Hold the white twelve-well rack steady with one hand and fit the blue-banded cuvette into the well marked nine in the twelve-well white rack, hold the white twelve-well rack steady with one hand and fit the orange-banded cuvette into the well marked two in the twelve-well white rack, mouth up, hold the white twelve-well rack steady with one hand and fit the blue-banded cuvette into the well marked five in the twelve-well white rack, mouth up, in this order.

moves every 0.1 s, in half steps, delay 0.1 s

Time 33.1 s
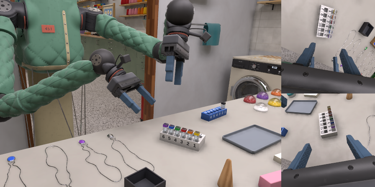C516 R505558417571558459449501414085e355579465 L524537415493594466450467420059e527526554

hold
hold
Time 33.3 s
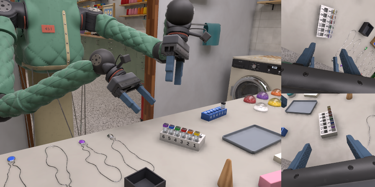C516 R505558417571558459449501414085e355579465 L524537415493594466450467420059e527526554

done
